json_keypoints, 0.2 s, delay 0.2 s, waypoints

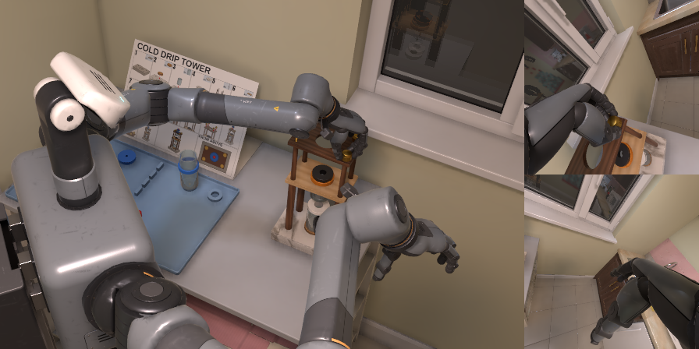R 542 -223 1338, 0 0 -100, 100 0 0, 96, tips 17 -13 122, 29 106 123, 6 107 125, -18 107 121. L 677 209 1159, -1 1 -100, -100 5 1, 16, tips 17 -31 124, 25 -65 125, 6 -62 124, -13 -40 61. Base. Camera -14 -780 2315, 30 62 -72, 91 -40 3
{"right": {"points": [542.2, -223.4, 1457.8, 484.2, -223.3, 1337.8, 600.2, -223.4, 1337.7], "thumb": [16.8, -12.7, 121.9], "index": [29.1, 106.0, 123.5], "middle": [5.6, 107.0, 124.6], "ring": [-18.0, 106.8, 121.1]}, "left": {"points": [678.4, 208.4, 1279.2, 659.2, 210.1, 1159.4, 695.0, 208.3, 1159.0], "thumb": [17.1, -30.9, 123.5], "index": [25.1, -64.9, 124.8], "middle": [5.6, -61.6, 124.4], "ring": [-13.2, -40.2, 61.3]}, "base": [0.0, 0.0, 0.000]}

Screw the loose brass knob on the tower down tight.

{"right": {"points": [542.1, -224.2, 1457.5, 484.1, -224.1, 1337.5, 600.1, -224.2, 1337.5]}, "left": {"points": [678.2, 207.7, 1279.9, 670.4, 216.8, 1160.0, 684.6, 200.5, 1159.8], "thumb": [17.8, -42.3, 120.5], "index": [24.1, -57.6, 122.9], "middle": [5.6, -56.7, 122.5], "ring": [-13.2, -40.2, 58.7]}, "base": [0.0, 0.2, 0.000]}
